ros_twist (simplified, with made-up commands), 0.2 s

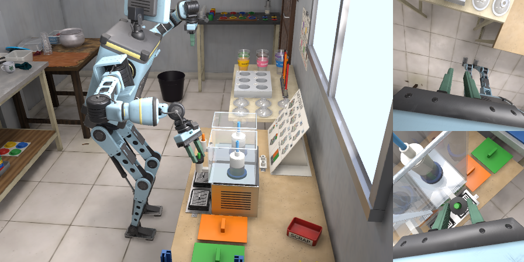R 477 -613 235, 43 -26 -86, -51 -86 0, 39. L 333 318 419, 0 0 -100, 0 -100 0, 25. Base. Camera 666 -1913 1109, -13 86 -50, 99 13 -3

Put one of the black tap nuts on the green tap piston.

right_twist: {linear: {x: 0.005, y: 0.001, z: 0.000}, angular: {x: 0.00, y: 0.00, z: -1.63}}
right_gripper: {position: 0.000}
left_twist: {linear: {x: 0.000, y: 0.000, z: 0.000}, angular: {x: 0.00, y: 0.00, z: 0.00}}
left_gripper: {position: 0.025}
cmd_vel: {linear: {x: 0.000, y: 0.000}, angular: {z: 0.00}}
